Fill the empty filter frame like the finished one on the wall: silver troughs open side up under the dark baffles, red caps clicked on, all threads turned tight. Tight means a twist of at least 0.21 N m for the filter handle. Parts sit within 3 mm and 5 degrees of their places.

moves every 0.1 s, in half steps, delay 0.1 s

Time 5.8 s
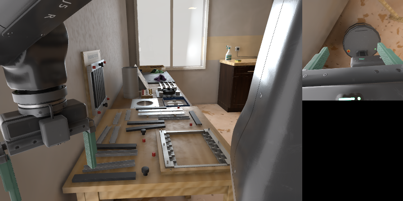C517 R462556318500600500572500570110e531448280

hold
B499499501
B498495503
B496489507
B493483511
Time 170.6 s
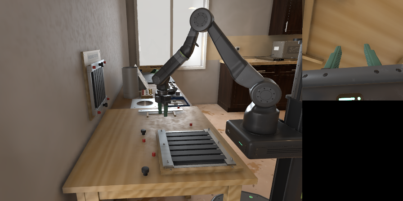C517 R515607530500600499547499412050e561477492

R505502619502546501500
R505504603502540501500
R505502582500532500500
R504500555501522498500
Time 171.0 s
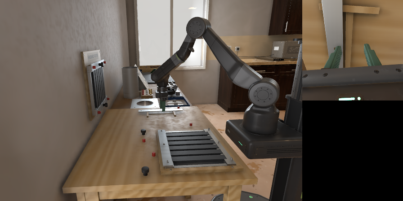C517 R516608555500600500515500401050e561485506

R502500533503512500500
R501498514502506501500
hold
hold
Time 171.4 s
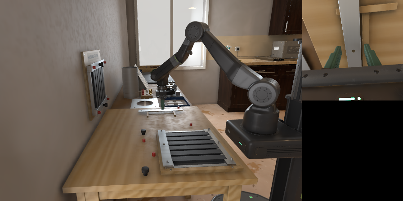C517 R516609564500600500503500400050e561488511

hold
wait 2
R501498496
hold
hold
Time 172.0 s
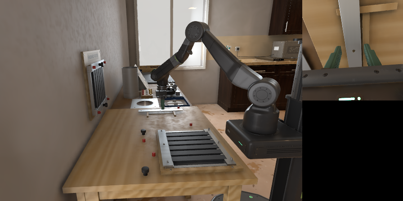C517 R516609564500600500503500400050e561488511

hold
R503506497500498500500
R503516497
R503520497
R503518497
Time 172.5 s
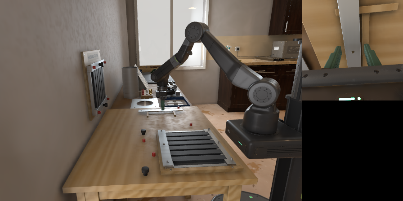C517 R516611564500600500504500400050e560489512

R503510497
hold
hold
R503498500500500500460
R503498500500500500460
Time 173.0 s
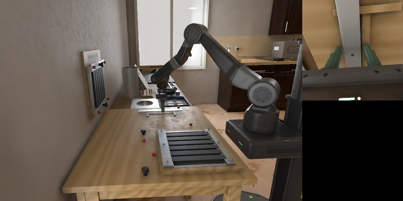C517 R516613564500600500504500400050e559490512

R501498498500500500460
hold
R501498498502500501460
hold
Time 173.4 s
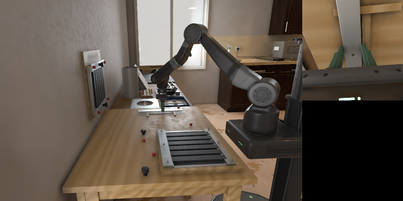C517 R516613564500600500504500400037e559490512

hold
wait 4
R501486498
R503474497
R506458489500498500500
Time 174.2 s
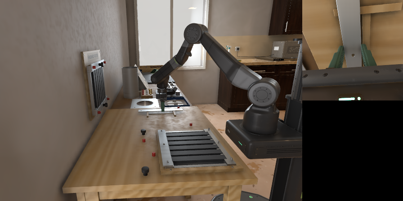C517 R516612564500600500504500400037e559489512

R511452481500494500500
R523464460500484500500
R537482437500474500500
R550494414500468500500
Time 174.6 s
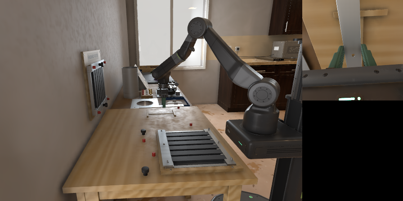C517 R519604559500600500510500400037e564482507

R559498401500462500500
R563498393500458500500
R564498392500458500500
R565498390498458499500
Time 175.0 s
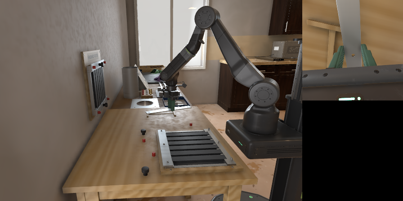C517 R531604538499600501538501407037e570472496

R565498390498458499500
R562498391498458499500
R562498391500458500500
R565498390500458500500
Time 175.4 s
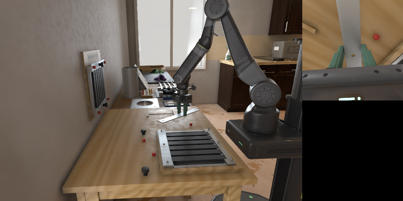C517 R545604514500600501566501424037e576464483

R565498390498458499500
R562500391497458500500
R562500391497458500500
R564498392498458499500
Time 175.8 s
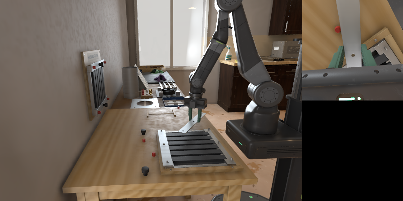C517 R559604490499600501586501450037e583459469

R564498392498458499500
R560500394498458499500
R556500398497460500500
R551500410497466500500
